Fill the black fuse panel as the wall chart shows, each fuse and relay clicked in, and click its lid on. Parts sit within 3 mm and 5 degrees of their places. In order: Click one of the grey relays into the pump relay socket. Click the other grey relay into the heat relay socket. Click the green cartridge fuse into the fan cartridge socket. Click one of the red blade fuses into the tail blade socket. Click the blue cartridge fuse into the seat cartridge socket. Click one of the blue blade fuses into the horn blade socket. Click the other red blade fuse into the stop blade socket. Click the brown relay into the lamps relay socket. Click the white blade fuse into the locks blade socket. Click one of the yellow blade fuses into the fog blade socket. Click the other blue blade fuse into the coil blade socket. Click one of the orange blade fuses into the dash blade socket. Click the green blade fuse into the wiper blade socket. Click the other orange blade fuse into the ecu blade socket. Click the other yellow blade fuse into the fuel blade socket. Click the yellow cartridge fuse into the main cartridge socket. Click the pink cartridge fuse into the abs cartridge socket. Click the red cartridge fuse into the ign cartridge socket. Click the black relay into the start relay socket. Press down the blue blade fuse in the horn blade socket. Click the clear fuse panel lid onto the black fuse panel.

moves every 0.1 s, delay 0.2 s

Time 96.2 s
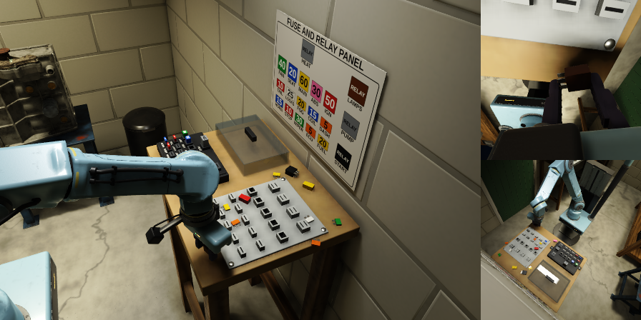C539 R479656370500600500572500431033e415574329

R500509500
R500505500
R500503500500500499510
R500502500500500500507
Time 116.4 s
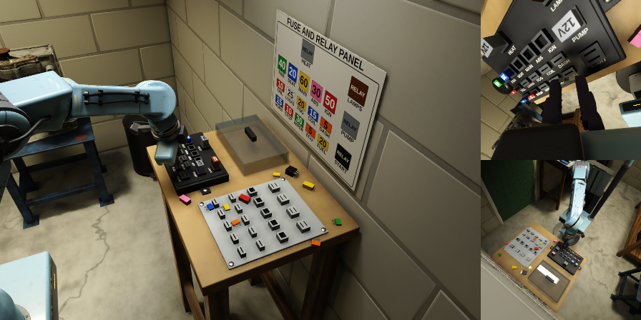C539 R460644439518595524498525403018e406570363

R490501538493483472500
R495505524495488479500
R498509512497493487500
R500507502498497494500
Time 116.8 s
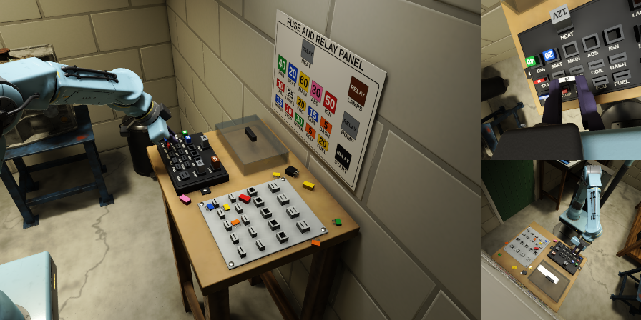C539 R455643457551583524533508406018e397569377

R500503500
R501501499500500500500
hold
hold
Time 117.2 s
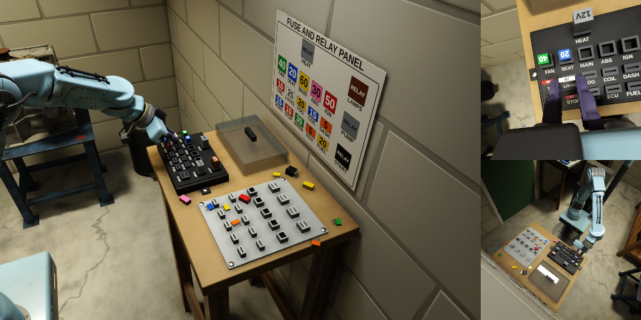C539 R454646460559577525540500408018e395570381

R500504500
R500508500
R500509500
R500508500
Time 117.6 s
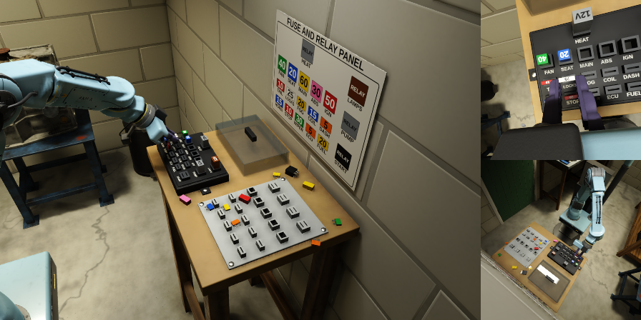C539 R454646460559577526540500408018e395570381

R500506500
R500506500
R500505500
R500506500
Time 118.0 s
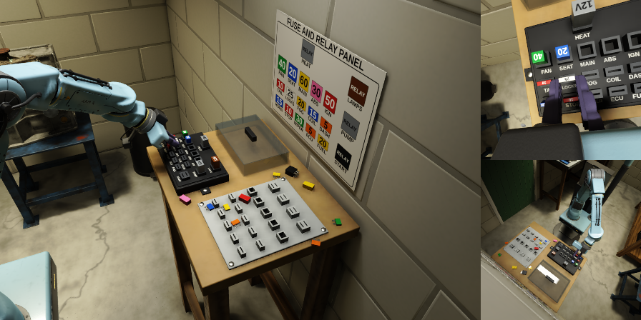C539 R455650460559577526539500408018e396571382

R500506500
hold
hold
R500508500
